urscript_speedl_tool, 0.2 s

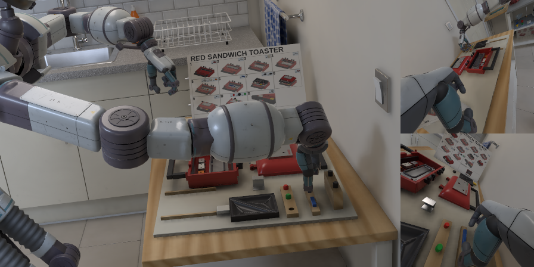R 219 713 1414, 1 100 2, 24 -2 97, 28, tips 24 25 133, 25 92 135, 9 55 93. L -192 576 1956, 0 100 0, -74 0 68, 28, tips 24 -25 134, 24 -92 136, 9 -54 92. Base. Camera 754, -4 35 93, 99 11 0

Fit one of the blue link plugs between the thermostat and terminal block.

speedl(in_tool([0.005, 0.006, 0.005, -0.01, 0.00, -0.59]), a=5) # right
rq_move(194) # right
set_thumb([0.000, 0.000, 0.000]) # right
set_index([0.000, 0.000, 0.000]) # right
set_middle([0.000, 0.000, 0.000]) # right
speedl(in_tool([0.000, 0.000, 0.000, 0.00, 0.00, 0.00]), a=5) # left
rq_move(195) # left
set_thumb([0.000, 0.000, 0.000]) # left
set_index([0.000, 0.000, 0.000]) # left
set_middle([0.000, 0.000, 0.000]) # left
set_base([0.000, 0.000, 0.00])
